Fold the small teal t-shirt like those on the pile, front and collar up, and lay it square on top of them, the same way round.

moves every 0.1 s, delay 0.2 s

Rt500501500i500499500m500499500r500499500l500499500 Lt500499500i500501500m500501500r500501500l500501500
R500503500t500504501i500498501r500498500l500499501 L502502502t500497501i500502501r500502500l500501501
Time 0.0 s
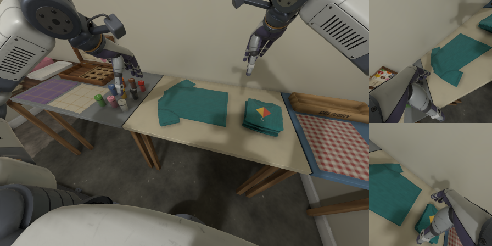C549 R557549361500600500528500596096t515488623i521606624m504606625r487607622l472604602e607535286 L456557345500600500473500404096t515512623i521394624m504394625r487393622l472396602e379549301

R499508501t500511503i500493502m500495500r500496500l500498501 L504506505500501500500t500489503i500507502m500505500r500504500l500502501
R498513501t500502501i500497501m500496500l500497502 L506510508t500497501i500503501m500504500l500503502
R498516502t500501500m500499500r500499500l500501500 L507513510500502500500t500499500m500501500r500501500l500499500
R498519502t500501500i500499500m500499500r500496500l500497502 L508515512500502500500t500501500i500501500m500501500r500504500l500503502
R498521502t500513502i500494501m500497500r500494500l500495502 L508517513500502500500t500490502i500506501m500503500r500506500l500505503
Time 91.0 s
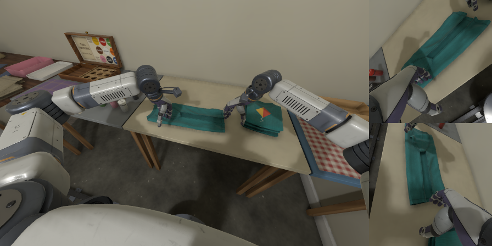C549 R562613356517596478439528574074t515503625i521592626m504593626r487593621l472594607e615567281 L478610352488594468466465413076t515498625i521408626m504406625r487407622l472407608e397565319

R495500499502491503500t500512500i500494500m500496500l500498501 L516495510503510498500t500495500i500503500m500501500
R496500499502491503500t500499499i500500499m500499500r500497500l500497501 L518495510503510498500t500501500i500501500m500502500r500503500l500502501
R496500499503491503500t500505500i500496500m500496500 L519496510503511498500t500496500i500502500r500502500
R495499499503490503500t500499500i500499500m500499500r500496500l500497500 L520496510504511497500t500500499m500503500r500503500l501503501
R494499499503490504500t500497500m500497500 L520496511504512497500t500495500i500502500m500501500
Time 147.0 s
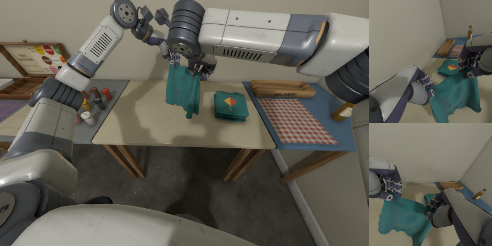C549 R511559364486593533571486569001t519543622i523560626m503558625r487554622l472555609e576522296 L491559384532594486429514431000t515456622i519441625m504442625r488447621l472446609e407559326

hold
hold
hold
hold
hold
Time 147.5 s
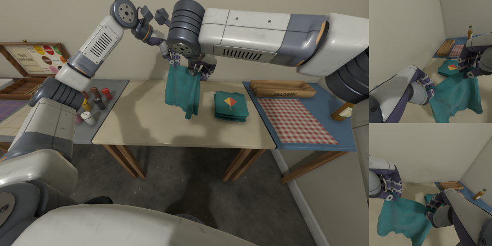C549 R511559364486593533571486569001t519543622i523560626m503558625r487554622l472555609e576522296 L491559384532594486429514431000t515456622i519441625m504442625r488447621l472446609e407559326

R503499502501499499500 L503499501501499499500
R507499504 L506499503
R511498505502498498500 L509498504502498499500
R512498506502498498500 L510498505502498498500
R512498507503497498500 L510498505503497498500
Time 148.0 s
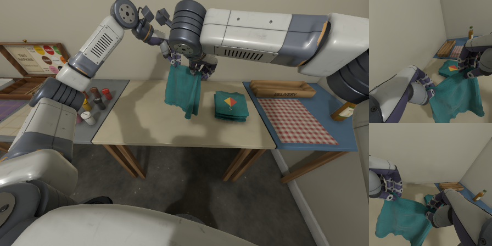C549 R512559365487593533570485570001t519543622i523560626m503558625r487554622l472555609e577522296 L492559385533594487430515430000t515456622i519441625m504442625r488447621l472446609e408560326

R513498507503497498500 L510498505503497498500
R515497508503497498500t500526486 L512497506503497498500
R516497509503497498500 L514497506502497497500
R517497510503497497500 L514497507503496497500
R517498510503496497500 L514498507503496497500
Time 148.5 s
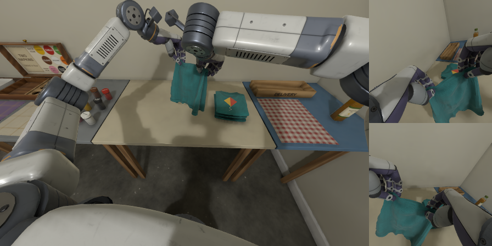C549 R519558369488592537566479572001t519543622i523560626m503558625r487554622l472555609e582522295 L498558388536593493434520428000t515456622i519441625m504442625r488447621l472446609e410560328

R518497511503496497500 L515497508504496497500
R519497511504496497500e515500493 L517497508504496497500
R521497512504496497500e515500493 L518497509504496497500
R521497512504495497500e516501493 L518497509504496497500
R521497514504495497500 L518497509504495497500
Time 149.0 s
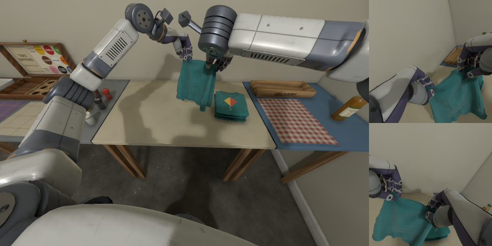C549 R528556374490591541560472575000t520543622i523560626m503558625r488554622l472555609e589523292 L506556392541591501440528425000t515456622i519441625m504442625r488447621l472446609e415560329

R522498514505495497500 L519498510505495497500
R523498514505495497500 L520498510505495497500
R524498515505495497500 L520498511505495497500
R524498516505495498500 L521498510505494497500t504475487
R524499516505495498500r500499500 L521499511505494497500
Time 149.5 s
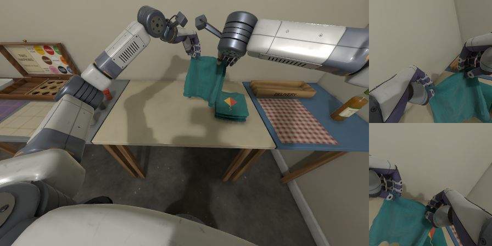C549 R539555381492588547552463577000t520544622i523560626m503558625r488554622l472555609e597525289 L515555397545589511447536423000t515456622i519441625m504442625r488447621l472446609e421561332

R524499516505495497500e514505492 L521500511505494497500
R524500516505495497500e513504492 L521500512505495497500r500501500
R525499517505494497500 L522500512505494497500
R526500517505494498500 L523500511505494497500
R527500517505494498500 L525501510505494498500
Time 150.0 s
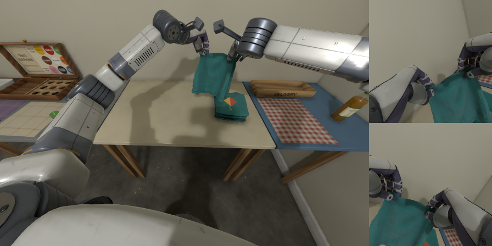C549 R551554390491584553543455578000t520544622i523560626m503558625r487553622l472555609e604528285 L526554403548585522457545422000t515456622i519441625m504442625r488447621l472446609e429561334

R529500517505493498500 L525501511505493498500e522499503
R530500518505493498500 L526500511505492498500
R530500518505493499500 L526500511505492498500
R529501518505493499500 L527501510505493498500t504475487
R528501517505493499500 L526501510505493498500
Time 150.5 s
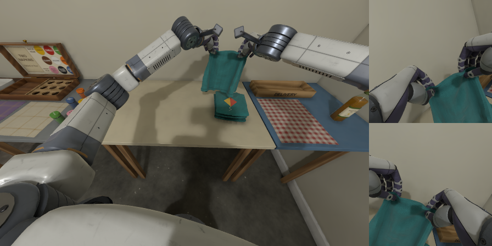C549 R565554399488580559532447579000t520544622i523560626m503558625r488553622l472555609e611534282 L538554409548580535468553422000t515456622i519441626m504442625r488448621l472446609e440562336

R527500517505493499500e503504498 L524501510505493499500
R526500517505493499500e500501500 L523501511505493499500
R523500517505494499500 L522500511505494499500
R521501517505495499500 L520500512504495499500
R519501517505496499500 L517501512504495499500
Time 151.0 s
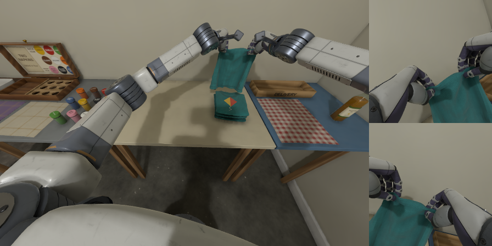C549 R579554408482575563521440577000t520544622i523560626m503558625r488553622l472555609e613537281 L551554415545576547479560423000t515456622i519441626m504442625r488448621l472446609e456562336

R516501516505497499500 L515501512505496499500
R513501516504497499500 L512501512505497499500
R510501515504498499500 L509500513505498499500
R508500515505500499500e480487512 L507501513504498499500
R507502514504500499500e478492513 L505502513504499499500
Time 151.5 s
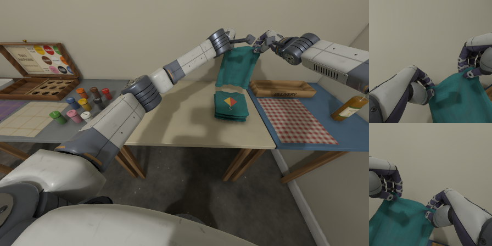C549 R587555416478571567514434574000t520544622i523560626m503558625r488553622l472555609e608536285 L560555422543571556485566427000t515456622i519440626m504442625r488448621l472446609e468561334

R506501514505500499500e480499513 L505504513504500499500
R503505513504500499500e486510512 L503507513504500499500
R503508513504501500500e490518512 L503509513504500499500
R503510513504500500500e489520511 L503510512504500499500e510498498
R503510512503500500500e488520511 L502510511504499499500e509496498
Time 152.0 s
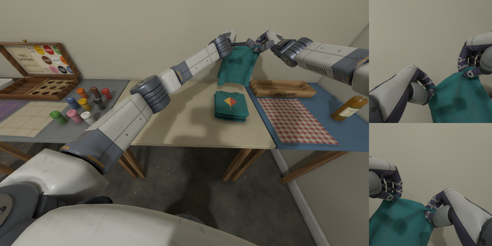C549 R590556423479566573512428568000t520544622i523560626m503558625r488553622l472555609e599534291 L563556428543566561487571431000t515456622i519440626m504442625r488448621l472446609e475560332

R501509511503500499500t499525487 L501508510504499499500
R501508509503501499500 L500507509503500499500
R500507508503500499500 L500507508502500500500
R500504505502500500500 L500504505501500500500
Ri497480492 L500501502
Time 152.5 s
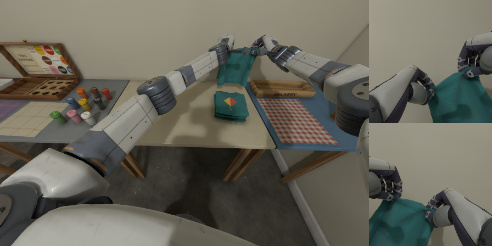C549 R591561429480562576511424564000t521545622i523560626m503558625r488553622l472555609e593543296 L564561434544562565489576436000t515456622i519440626m504442625r488448621l472446609e481560330

Rt499525487
hold
R501500500
hold
hold
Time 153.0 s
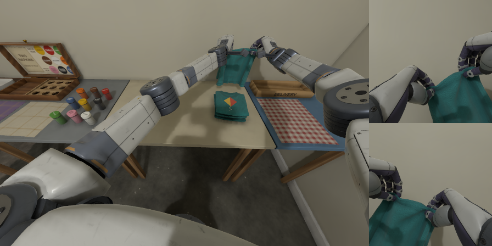C549 R591562431480560577511423563000t520545622i521561626m503558625r488553622l472555609e591546298 L564562436544561566489576437000t515456622i519440626m504442625r488448621l472446609e483559329

hold
hold
hold
hold
hold
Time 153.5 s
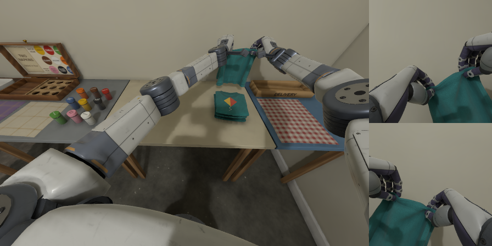C549 R592562431480560577511423563000t520545622i521561626m503558625r488553622l472555609e591546298 L564562436544561566489576437000t515456622i519440626m504442625r488448621l472446609e483559329

hold
hold
hold
hold
hold
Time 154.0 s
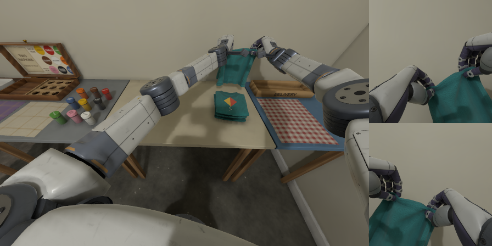C549 R592562431480560577511423563000t520545622i521561626m503558625r488553622l472555609e591546298 L564562436544561566489576437000t515456622i519440626m504442625r488448621l472446609e483559329

R500500500
R500503500 L500503500
R500507500 L500507499e497500502
R500510499 L500510499e495502501
R500511498e507509498 L499511499e496503501
R500512497e509510497 L499512498e495505501
R500512497e510510496 L499512497e493506503
R499511496e510509495 L499511496e492507502
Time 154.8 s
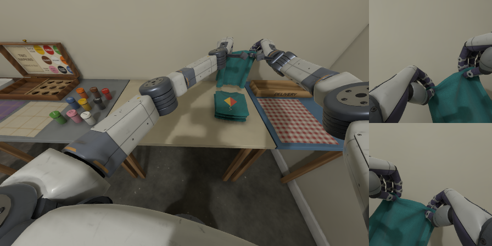C549 R591565430480560577511423563000t520545622i521561626m503558625r488553622l472555609e592548297 L564565435544561566489576437000t515456622i519440626m504442625r488448621l472446609e482560329

R499511495e513510494 L499511495e491507503
R499510493e516513492 L499508493e488508503
R498508491 L498507491
R496505488 L498505488
R496503486 L497505486
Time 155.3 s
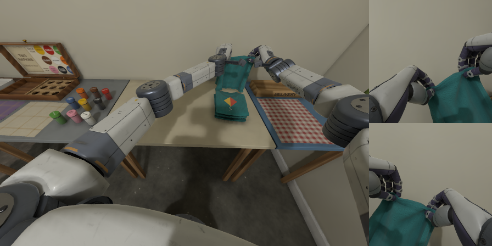C549 R591571428480560577511423563000t520545622i521561626m503558625r488553622l472555609e598553295 L563571433544561566489576437000t515456622i519440626m504442625r488448621l472446609e477563331

R497503483500499500500 L497503483
R498501481 L497504481
R498501479 L496504480
R497503480 L497505481
R497505481 L497506482e485505502
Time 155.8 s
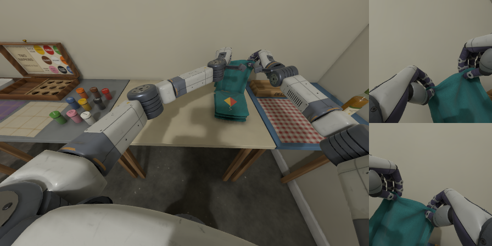C549 R589573421479561577511424564000t520545622i521561626m503558625r488553622l472555609e606571287 L562573425544561566489576437000t515456622i519440626m504442625r488448621l472446609e468568333

R496507483 L497507483
R497507484 L497507484
R497507485e505515488 L498508484
R497508485500500500500e505514488 L497508485
R497508485e504514488 L497508486
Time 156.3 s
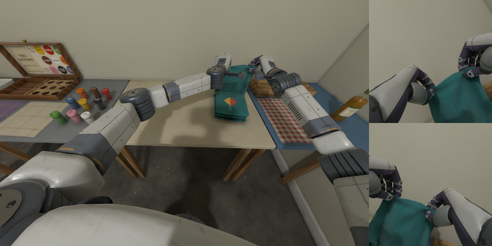C549 R588576411479561577511423563000t520545622i521561626m503558625r488553622l472555609e610584280 L560576416544561566489577437000t515456622i519440626m504442625r488448621l472446609e461572334

R497508486e503514489 L498508487
R497508487e503512490 L498508488
R498508489e503510491 L498507489
R498507490e502509491 L498507489
R498506490e502508492 L499507490
